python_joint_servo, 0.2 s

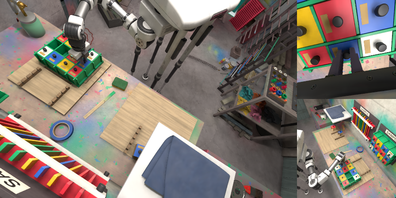R joints 75 104 -77 121 -71 94 116, 626 -78 1003, 0 -1 -100, -92 -38 0, 16. Torso joints 614. Base. Camera 748 466 1753, -38 -16 -91, -78 59 22
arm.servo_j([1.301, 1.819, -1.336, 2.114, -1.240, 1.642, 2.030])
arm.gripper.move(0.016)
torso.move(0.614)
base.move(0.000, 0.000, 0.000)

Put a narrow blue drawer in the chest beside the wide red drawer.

arm.servo_j([1.301, 1.819, -1.338, 2.115, -1.242, 1.641, 2.031])
arm.gripper.move(0.030)
